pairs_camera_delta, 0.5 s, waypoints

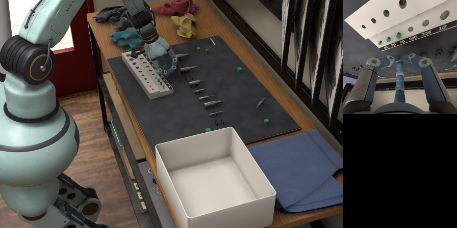R -11 -165 1935, 40 72 56, 47 -69 56, 7, tips 0 -12 146, 11 7 146, -9 5 145. Base. Camera 1151, -3 -78 -62

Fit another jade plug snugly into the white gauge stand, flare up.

position x=-46 y=+1 z=+29 rotation rx=-0.1 ry=+0.1 rz=+0.7 grip=-7 thumb thumb_x=+0 thumb_y=+3 thumb_z=-1 index index_x=-3 index_y=-2 index_z=-1 middle middle_x=+0 middle_y=+0 middle_z=+0 | base forward=+0 left=+0 turn_left=+0.0
